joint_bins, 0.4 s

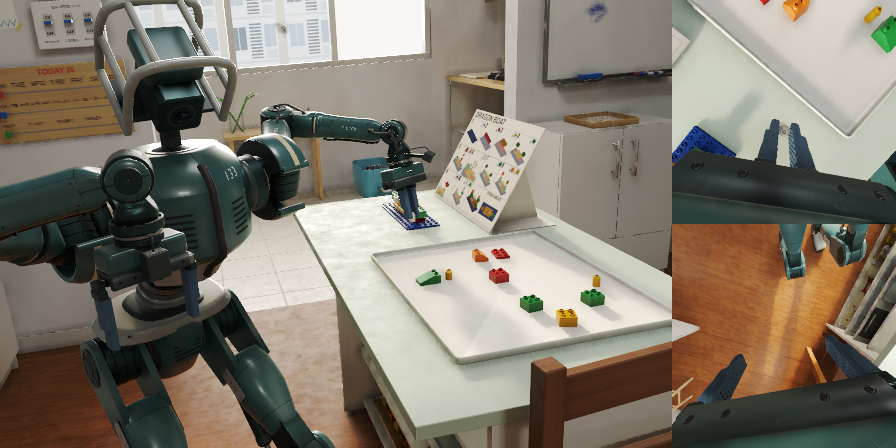R joints 121 62 -97 124 -66 99 -117, 342 -237 182, 0 0 -100, 0 100 0, 110. L joints 75 145 -83 114 -71 72 -37, 115 588 85, 25 -2 -97, -7 -100 0, 15. Torso joints 259. Base. Camera 1091 -579 558, -70 65 -31, 69 72 -7

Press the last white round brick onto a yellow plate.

128 128 128 129 127 127 128 255 141 129 116 54 135 151 57 0 129 128 128 128
